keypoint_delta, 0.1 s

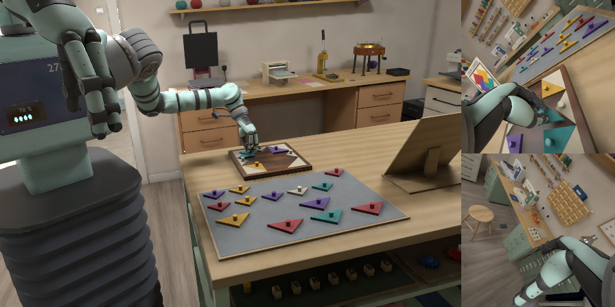R -138 79 311, -1 100 0, 64 0 -77, 81, tips 13 -10 103, 18 89 104, 3 90 105. L 35 465 1145, 0 100 0, -66 0 75, 3, tips 13 -31 105, 21 -46 106, 6 -48 105. Base. Camera 522, -2 39 92, 100 6 0

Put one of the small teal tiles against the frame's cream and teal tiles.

R500500500 L500502500503501496497501503t501494498i498504499m500502499 B500500500
